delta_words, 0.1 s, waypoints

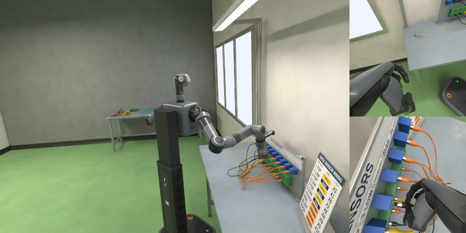R 609 680 1487, 37 74 56, -26 66 -71, 0, tips 15 34 107, 25 56 109, 6 45 63, -14 43 56. L 47 654 2260, -21 91 -36, -92 -31 -24, 13, tips 18 -26 108, 26 -67 108, 6 -44 75, -13 -41 67. Base. Camera 849, -2 22 98, 100 9 0

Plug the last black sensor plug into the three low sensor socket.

R left 9 tipaway 0 open 1t503506498i500492496m500500500r500500500 L right 0 open 1t500500500i500500500m500501499r500501499 B500500500
